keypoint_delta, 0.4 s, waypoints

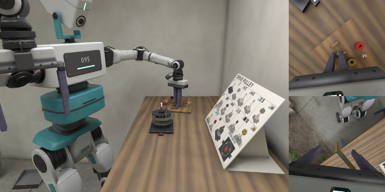R -275 172 418, 0 100 0, 82 0 57, 128. L 202 421 1143, 0 100 0, -68 0 73, 15. Camera 1273, -1 30 95, 100 5 0

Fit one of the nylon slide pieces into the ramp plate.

R500500500 L491480488507500494493500504
